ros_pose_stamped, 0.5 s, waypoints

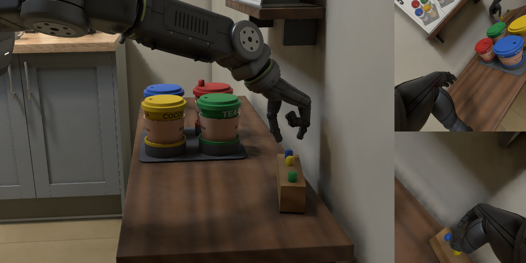R 705 -249 95, 6 0 -100, 99 12 6, 16, tips 12 19 104, 13 60 105, 5 36 62, -8 34 55, -18 33 50. L 430 299 201, 0 0 -100, -97 26 0, 81, tips 13 23 96, 18 -102 96, 3 -102 97, -11 -102 95, -23 -97 78. Base. Camera 472 -1075 370, 7 95 -30, 100 -8 -1
right_pose: {position: {x: 0.7055, y: -0.2493, z: 0.0955}, orientation: {x: 0.663, y: 0.748, z: 0.020, w: 0.020}}
right_gripper: {position: 0.0163}
right_thumb: {thumb_x: 0.0123, thumb_y: 0.0191, thumb_z: 0.1043}
right_index: {index_x: 0.0126, index_y: 0.0596, index_z: 0.1053}
right_middle: {middle_x: 0.0053, middle_y: 0.0363, middle_z: 0.0619}
right_ring: {ring_x: -0.0085, ring_y: 0.0340, ring_z: 0.0555}
right_little: {little_x: -0.0180, little_y: 0.0331, little_z: 0.0502}
left_pose: {position: {x: 0.4295, y: 0.2993, z: 0.2011}, orientation: {x: -0.608, y: 0.794, z: -0.001, w: 0.002}}
left_gripper: {position: 0.0806}
left_thumb: {thumb_x: 0.0127, thumb_y: 0.0234, thumb_z: 0.0959}
left_index: {index_x: 0.0175, index_y: -0.1018, index_z: 0.0960}
left_middle: {middle_x: 0.0032, middle_y: -0.1021, middle_z: 0.0974}
left_ring: {ring_x: -0.0109, ring_y: -0.1022, ring_z: 0.0945}
left_little: {little_x: -0.0234, little_y: -0.0973, little_z: 0.0785}
base: {forward: 0.0000, left: 0.0000, turn_left: 0.000}

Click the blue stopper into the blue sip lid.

right_pose: {position: {x: 0.7055, y: -0.2493, z: 0.0662}, orientation: {x: 0.663, y: 0.748, z: 0.018, w: 0.021}}
right_gripper: {position: 0.0165}
right_thumb: {thumb_x: 0.0125, thumb_y: 0.0191, thumb_z: 0.1044}
right_index: {index_x: 0.0120, index_y: 0.0594, index_z: 0.1053}
right_middle: {middle_x: 0.0053, middle_y: 0.0363, middle_z: 0.0620}
right_ring: {ring_x: -0.0086, ring_y: 0.0340, ring_z: 0.0549}
right_little: {little_x: -0.0178, little_y: 0.0331, little_z: 0.0502}
left_pose: {position: {x: 0.4298, y: 0.2995, z: 0.2012}, orientation: {x: -0.608, y: 0.794, z: -0.001, w: 0.002}}
left_thumb: {thumb_x: 0.0119, thumb_y: 0.0235, thumb_z: 0.0955}
left_index: {index_x: 0.0175, index_y: -0.1017, index_z: 0.0961}
left_middle: {middle_x: 0.0033, middle_y: -0.1028, middle_z: 0.0969}
left_little: {little_x: -0.0245, little_y: -0.0987, little_z: 0.0770}
base: {forward: -0.0002, left: -0.0002, turn_left: 0.000}
